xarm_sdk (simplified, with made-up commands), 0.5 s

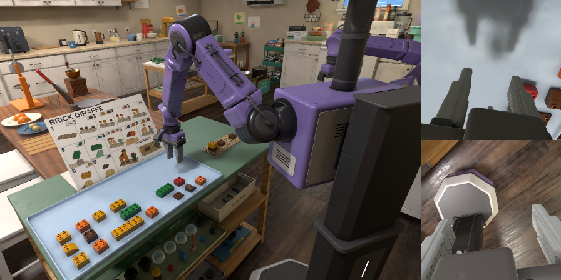R 355 -260 291, 0 0 -100, 0 -100 0, 94. L 420 414 78, 0 0 -100, -86 -52 0, 45. Base. Camera -465 564 618, 84 -29 -46, -34 -94 -2
right.set_servo_cartesian([354.9, -259.8, 290.6, -179.9, 0.0, 0.0])
right.set_gripper_position(850)
left.set_servo_cartesian([420.3, 413.5, 77.9, -179.9, -0.3, -59.0])
left.set_gripper_position(403)
base.move(0.0, 0.0, 0.0)

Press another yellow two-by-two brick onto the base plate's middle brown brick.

right.set_servo_cartesian([354.8, -259.8, 290.6, -180.0, 0.0, 0.0])
left.set_servo_cartesian([347.9, 538.6, 72.5, -179.9, 0.1, -58.4])
base.move(0.1, 0.0, 0.0)
